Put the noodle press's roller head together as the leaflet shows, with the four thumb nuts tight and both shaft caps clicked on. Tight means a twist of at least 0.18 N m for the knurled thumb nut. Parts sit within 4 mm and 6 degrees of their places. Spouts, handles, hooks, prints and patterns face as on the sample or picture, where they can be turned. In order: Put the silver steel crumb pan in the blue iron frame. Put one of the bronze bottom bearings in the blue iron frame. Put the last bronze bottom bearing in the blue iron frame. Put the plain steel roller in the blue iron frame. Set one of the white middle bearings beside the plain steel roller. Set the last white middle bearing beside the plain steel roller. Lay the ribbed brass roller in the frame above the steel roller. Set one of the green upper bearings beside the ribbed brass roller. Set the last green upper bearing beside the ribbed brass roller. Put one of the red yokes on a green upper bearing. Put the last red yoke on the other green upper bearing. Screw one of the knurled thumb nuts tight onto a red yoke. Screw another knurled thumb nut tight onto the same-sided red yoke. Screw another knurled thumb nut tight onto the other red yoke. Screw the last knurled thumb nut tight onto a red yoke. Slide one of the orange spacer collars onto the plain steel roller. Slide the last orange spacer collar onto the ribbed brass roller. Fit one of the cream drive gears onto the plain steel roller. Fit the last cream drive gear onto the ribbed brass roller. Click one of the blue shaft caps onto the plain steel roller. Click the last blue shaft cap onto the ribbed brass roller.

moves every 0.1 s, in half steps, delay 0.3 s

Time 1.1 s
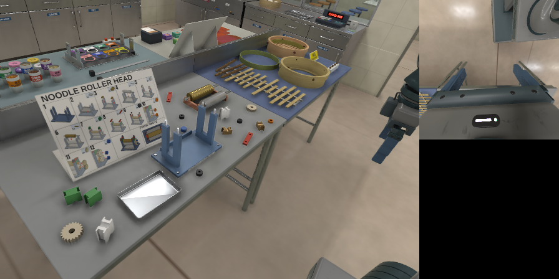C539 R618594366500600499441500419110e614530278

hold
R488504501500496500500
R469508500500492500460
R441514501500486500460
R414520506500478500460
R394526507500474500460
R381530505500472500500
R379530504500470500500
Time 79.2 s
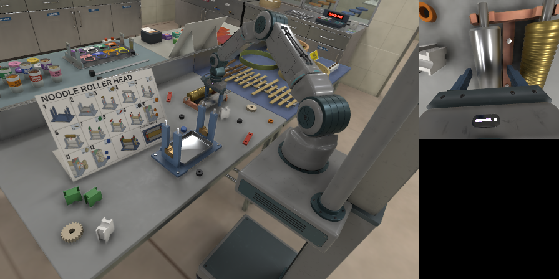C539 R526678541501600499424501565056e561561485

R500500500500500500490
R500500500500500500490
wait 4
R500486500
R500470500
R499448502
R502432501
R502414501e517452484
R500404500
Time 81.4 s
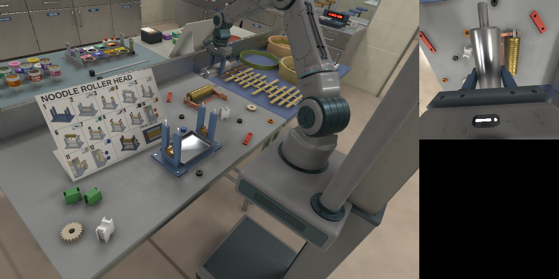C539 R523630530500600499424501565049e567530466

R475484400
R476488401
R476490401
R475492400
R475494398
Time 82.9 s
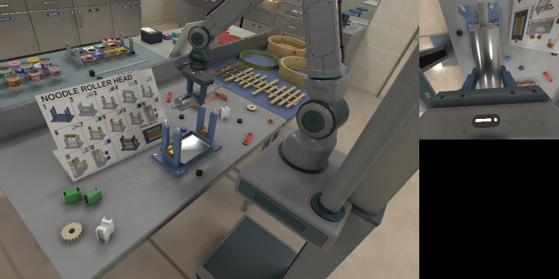C539 R502628449501600500424501565049e561510428

R502526501
R500510500
hold
R502494501
hold
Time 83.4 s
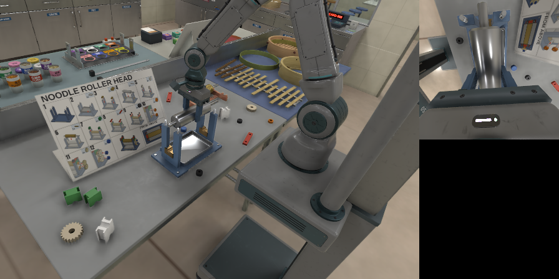C539 R501640445501600499424501565049e554514431

hold
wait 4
R498500499
R499504497500502500500
R499506497
R500506500
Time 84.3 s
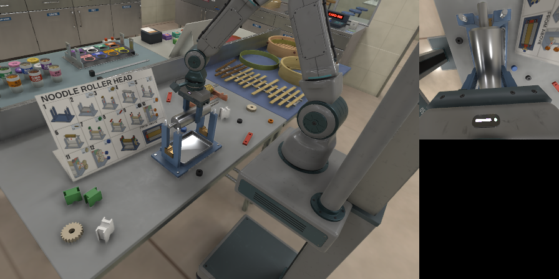C539 R501641445501600499424501565049e554514431

R500510500
R500514500
R503524499
R503534499
R502542501
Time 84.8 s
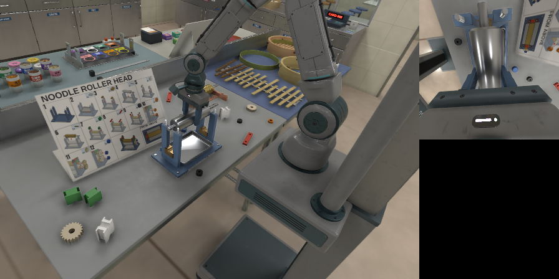C539 R500644445501600499425501566049e552515432

R500542500e470526516
R500542500e470526514
R500540500e470530511
R501540498e470530510
R501538498
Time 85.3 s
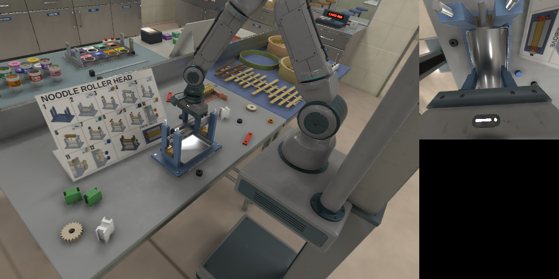C539 R500655445501600499425501566049e545520435

R502530501
R502520501
R503508499
hold
hold
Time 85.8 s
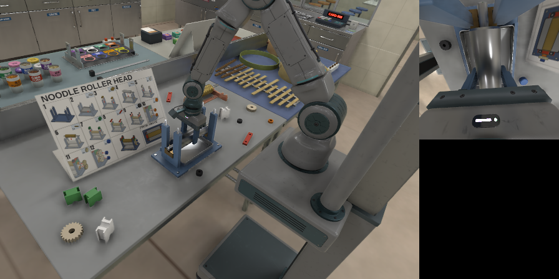C539 R500667445501600499425501566049e536529438

hold
hold
R500500500500500500512
hold
hold
hold
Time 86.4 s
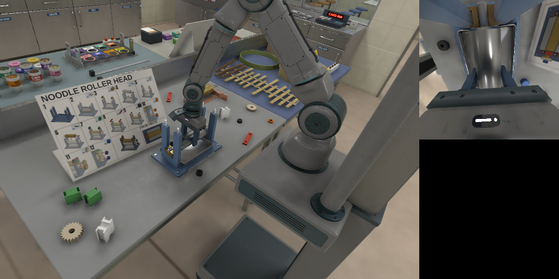C539 R501668445501600499425501566049e536529438

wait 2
R500480500
R500460500
R502444501
R500440504500500500494
R491444531500504500500
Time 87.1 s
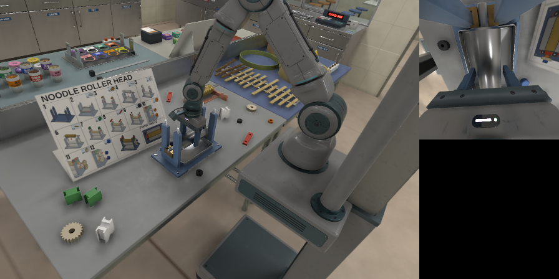C539 R500667445501600499425501566061e536528438

R484456563500510500500
R476476596500512500500e516512544
R473492616501512498500e504528558
R473500623501514498500
R478504623500514500500
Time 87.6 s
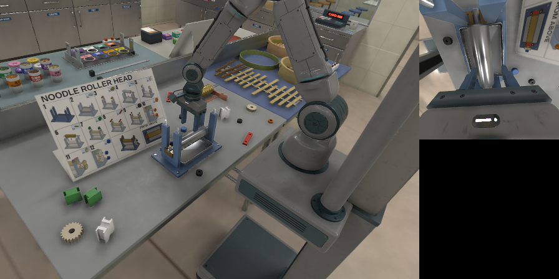C539 R499652452500600500427500569055e546521438

R497504622499514502500
R522504621500514500500
R552504609502514501500
R577504591502512501500e548506542
R601502571502512501500
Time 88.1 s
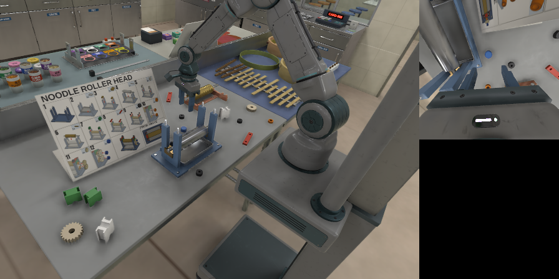C539 R494652484501600499436501577055e547530454

R613502555500514500500
R617504544500514500500
R615510538500514500500
R604522535500512500500
R582534528500510500500
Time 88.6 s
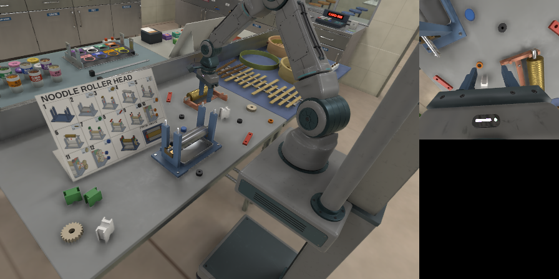C539 R520653508501600499448501585055e563530464

R546542515501508498500
R513538505e501520521
R498522499e500514513
R500506500e500504504
Re498500499
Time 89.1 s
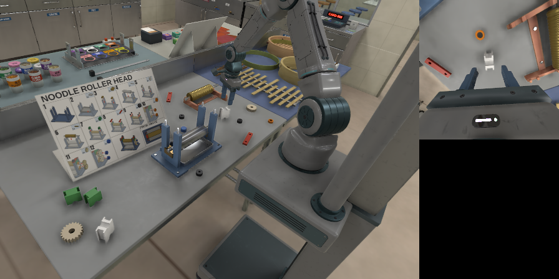C539 R541660515500600499456501590055e570532469

hold
hold
R500500500
hold
hold
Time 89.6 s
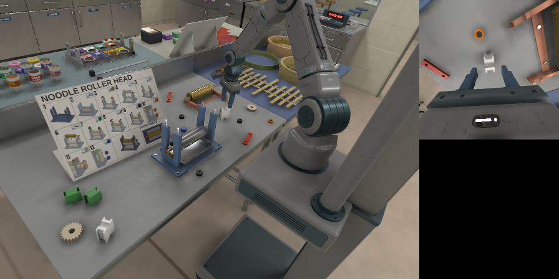C539 R541663515501600500456501590055e570534471

R498510499
R497522501499500502500
R497534501
R499538502
R500532500
R500522500500498500500
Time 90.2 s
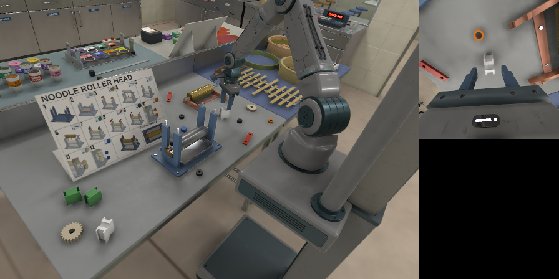C539 R540667515500600499456501590055e569537473

R501512498
hold
hold
R500500500500500500460
R500500500500500500460
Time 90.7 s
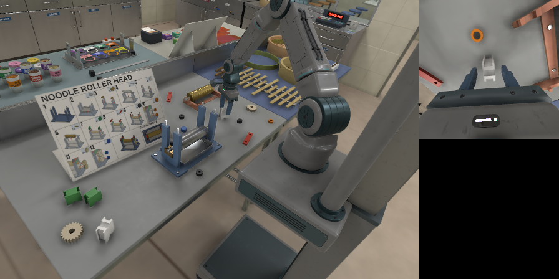C539 R540673515500600499455501590055e567540475

R500500500500500500460
R500500500500500500475
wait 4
R500480500
R500456500500494500500
R501424498500478500500
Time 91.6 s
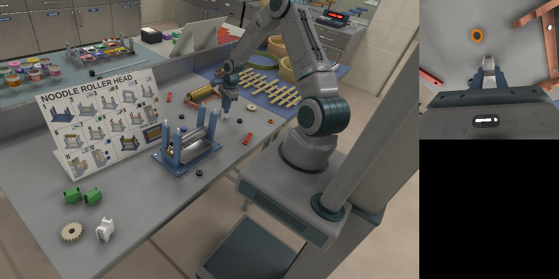C539 R540673515500600499455501590025e567540475

R496402496500462500500
R481392484500452500500
R462394469500448500500e524446452
R439414449500448500500e509458455
R422436433500448500500
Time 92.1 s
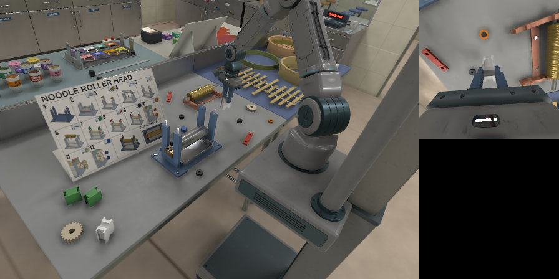C539 R539655514500600499438501579025e572531469

R411456424500446500500
R406466421500446500500
R410472416500448500500
R415472410500448500500e476494477
R424472401499448502500e479492476
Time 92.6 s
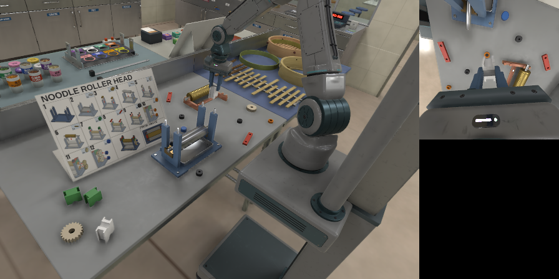C539 R520636498500600500408501539025e572520457

R431472398499448502500e478490473
R441472391500446500500e480488469
R450474387500446500500
R460474384498448499500
R467474380498448499500
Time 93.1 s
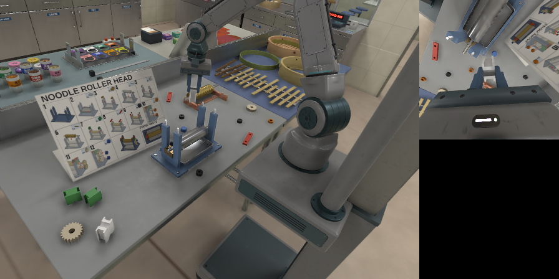C539 R496627469500600500401500484025e564517447

R469476379500448500500
R472480383499448502500e486496475
R476500401499452502500e479506489
R484524425500460500500
R490538457500478500500
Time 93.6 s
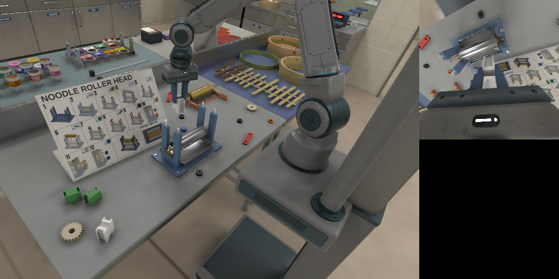C539 R487621440501600500418501442025e560514439

R496538487
R500522500
hold
R502500501500500500500
hold
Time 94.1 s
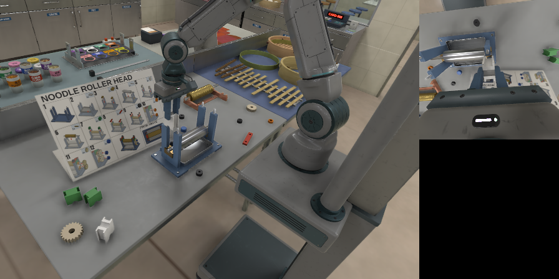C539 R484629427500600500434500425025e553517438

hold
hold
R500498500
hold
hold
hold
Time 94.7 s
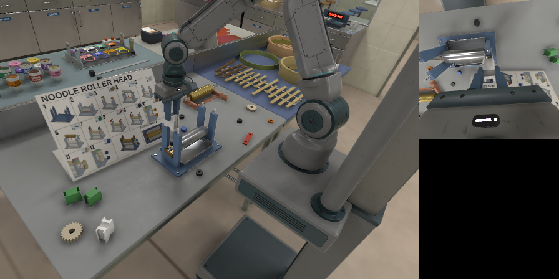C539 R484629427500600500434500425025e553517438

R501504498500498500504
R504508497499498497500
R503512499
R500512500500500500500
R500512500
R501514498
R500524500
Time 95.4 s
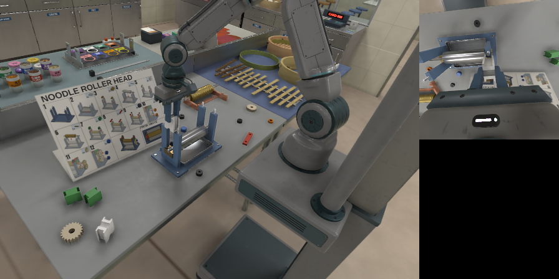C539 R484631426501600500435501424025e552518439

R500534500
R500542500
R500544500
R500546500
R500546500e474524511
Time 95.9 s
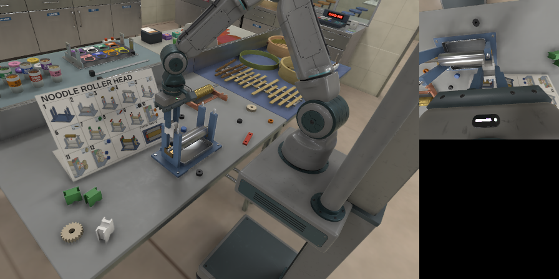C539 R484639426501600500435501424025e547521440

R502546501e476524512
R502544501
R501534498
R501524498
R502512501
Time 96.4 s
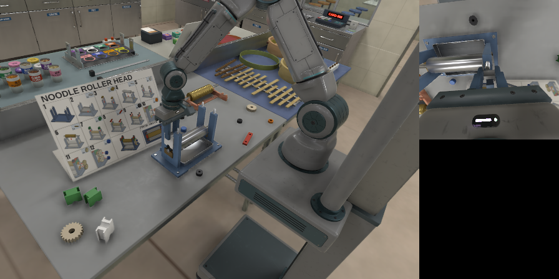C539 R484652426501600500435501424025e540527443

hold
hold
R500504500500500500512
hold
hold
hold
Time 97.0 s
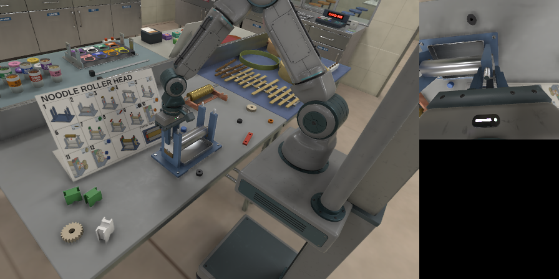C539 R484654426501600500435500424025e539529443

hold
hold
R499478502
R499458502
R500444500
R499438497
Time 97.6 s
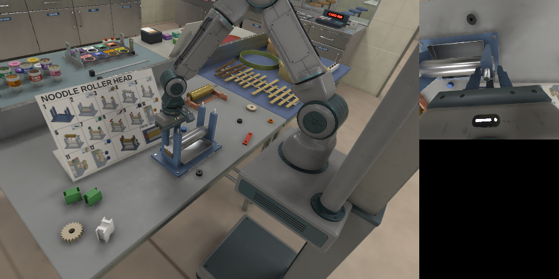C539 R484655426501600500435500424037e538529443

R487438487500508500500
R471446469500518500518
R443470444501528498500e467510472
R418496423501534498500
R408512411500536500500
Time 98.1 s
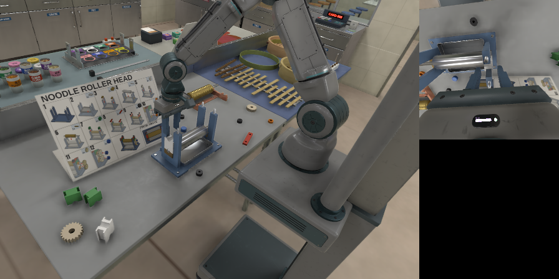C539 R482639424500600500431500427037e546521438

R413514407499536502500
R424514401499536502500
R435516393500538500500e437544434
R449516384500538500500e446542430
R462516380499536502500e458534423
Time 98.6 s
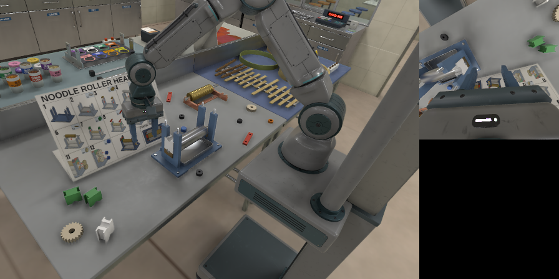C539 R462638405501600500414501450055e530529428

R476514378501536503500e468530417
R487516375502538501500e474530415
R493526376500538500500
R495540385499536502500
R499564419499534502500
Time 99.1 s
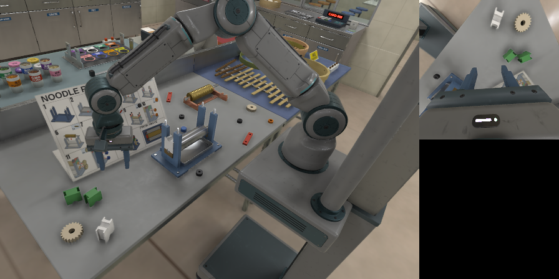C539 R448643370501600501401501486055e515542403

R498580454499530502500
R499570484500520500500
R499548497500510500500
R502524501
hold
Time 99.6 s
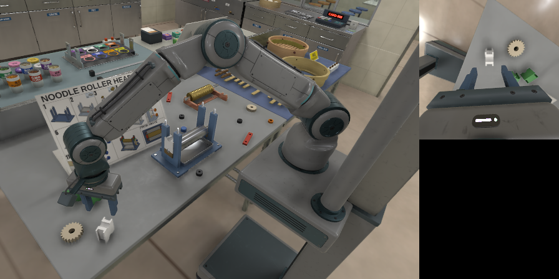C539 R447657348501600501401501516055e510552388

hold
hold
hold
hold
hold
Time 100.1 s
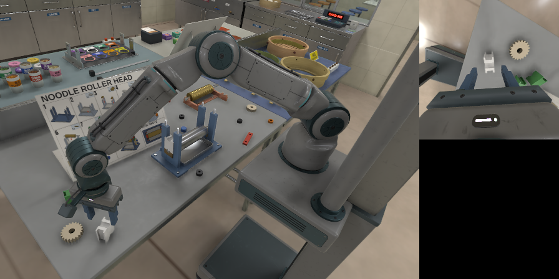C539 R447663348501600501402501520055e508555387

R500510500500502500500
R498522499
R498534499
R500538500
R500530500
R500522500e496514504
R500512500
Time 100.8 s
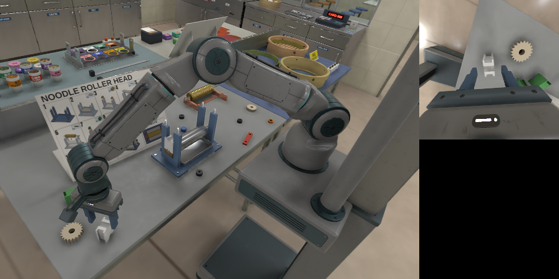C539 R447669348501600501402501521055e507558386

hold
hold
R500498500499500502460
R500498500499500502460
R502500501500500500460
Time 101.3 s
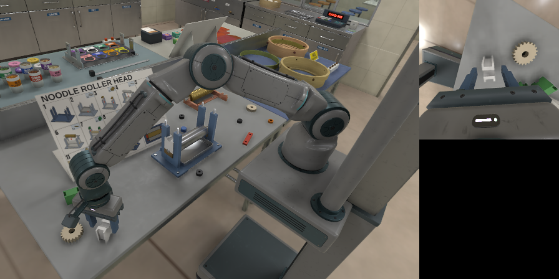C539 R447673348501600501402501521055e506562386

R500500500
hold
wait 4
R502480501
R502456501500498500500
R502426501500490500500
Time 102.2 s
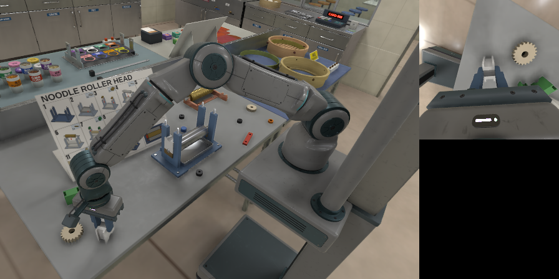C539 R447673348500600500402500521025e506561386

R504404504500484500500
R519394521500480500500
R538396540500476500500e542418550
R559416561501476498500
R576440576501476498500
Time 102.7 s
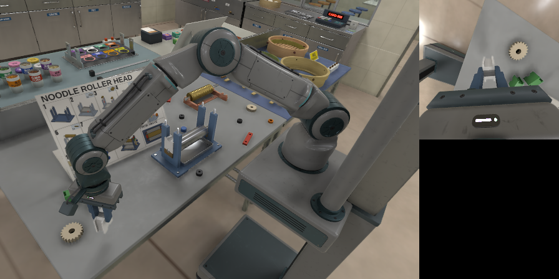C539 R447658348500600500401500514025e510552388

R585458585501476498500
R587468589501476498500
R586476591500476500500e569438562
R585480593498476499500
R583480598499476497500
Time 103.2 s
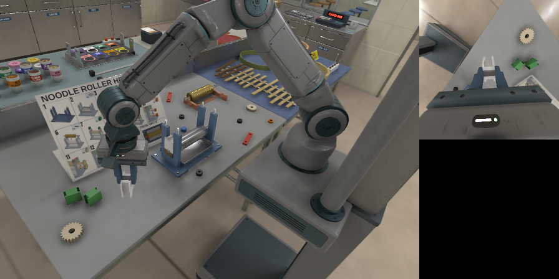C539 R464638365500600501400500492025e525529403

R577480600501476498500
R571480603501476498500
R565480607501476498500
R558478610500476500500
R555478613500476500500e573478528
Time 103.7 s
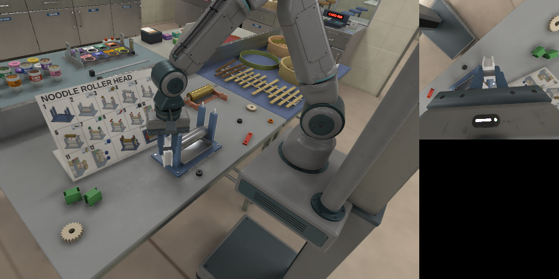C539 R487632390500600500405500469025e546514417

R547480616501476498500e563486525
R541480619501476498500e553490520
R536480619500476500500
R536480619500476500500
R535482621500476500500
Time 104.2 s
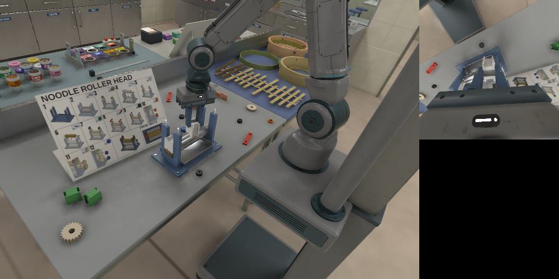C539 R503626420500600500414500449025e567507424

R532488619503476499500
R527508601503478499500
R521528578500482500500
R511538541500490500500
R503536513
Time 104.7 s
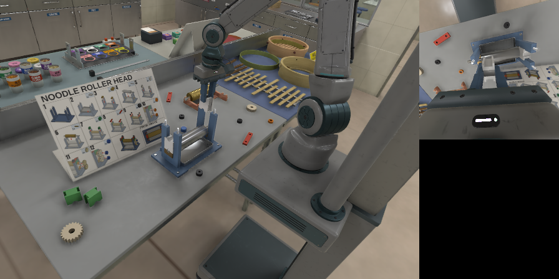C539 R514621455500600499429500429025e577507433

R499522497
hold
hold
hold
hold
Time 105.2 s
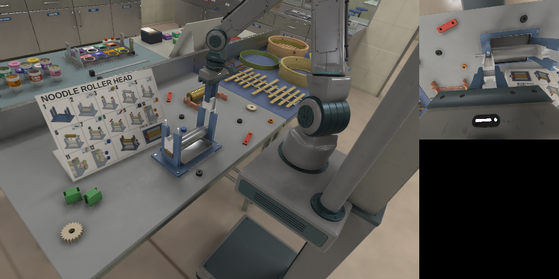C539 R516629462501600499434500425025e575510440

hold
hold
R500504500500498500504e502504510
R499510502
R499514502500498500500
R500514500
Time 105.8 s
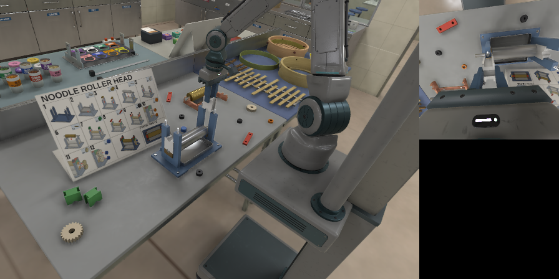C539 R516629462501600499434500425025e575510440

R500520500
R500530500
R500542500
R500548500
R500548500
